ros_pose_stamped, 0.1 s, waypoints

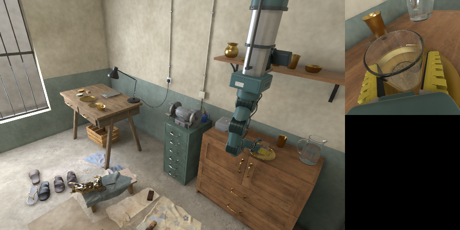R 344 -103 834, 72 -57 -39, -62 -79 0, 92. Base. Camera -1119 -426 1781, 65 60 -46, 69 -72 4
pose: {position: {x: 0.3442, y: -0.1033, z: 0.8336}, orientation: {x: 0.789, y: -0.273, z: 0.520, w: 0.181}}
gripper: {position: 0.0919}
base: {forward: 0.0000, left: 0.0000, turn_left: 0.000}

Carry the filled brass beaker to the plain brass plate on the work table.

pose: {position: {x: 0.3444, y: -0.1034, z: 0.8338}, orientation: {x: 0.789, y: -0.274, z: 0.519, w: 0.180}}
gripper: {position: 0.0920}
base: {forward: 0.0001, left: -0.0001, turn_left: 0.000}
